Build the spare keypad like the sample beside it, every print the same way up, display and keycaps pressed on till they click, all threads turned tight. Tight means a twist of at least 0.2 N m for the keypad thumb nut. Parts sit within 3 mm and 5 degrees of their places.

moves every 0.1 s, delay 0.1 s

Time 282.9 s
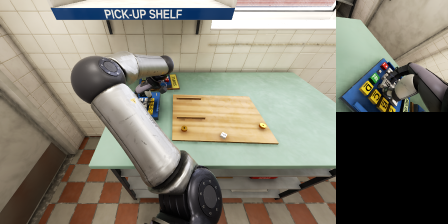C545 R470599365500600500400500501016t513525604i520553605m504553605r491536546e466532303 E433545

R500502498500502500500
R500505498500504500500
R500507498
R500507498
R500506498
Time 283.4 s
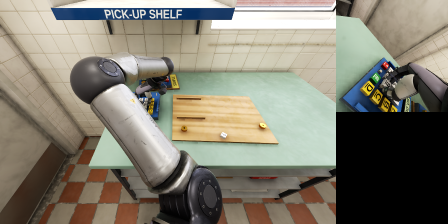C545 R470600365500600500400500504016t513525604i520553605m504553605r491536546e466533303 E433545

R500505499
hold
hold
hold
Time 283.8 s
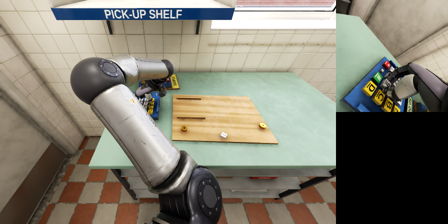C545 R470602365500600500400500504016t513524604i520552605m504553605r491536546e466533304 E433545

R500501499t500505499i500498499m500498499
R500502499t500501500i500501500m500500501
Rt500499500i500502500m500502500
R500501499t500497500i500503500m500503500
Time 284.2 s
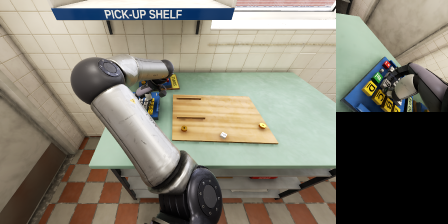C545 R470602365500600500400500505016t513524604i520553605m504553605r491536546e466533304 E433545

Rt500495500i500505500m500505500
R499499499t500493501i500509501m500507501r500499502
R499496499t500491501i500510501m501509501r500499504
R499493500t500489501i500511501m501509501r500499504
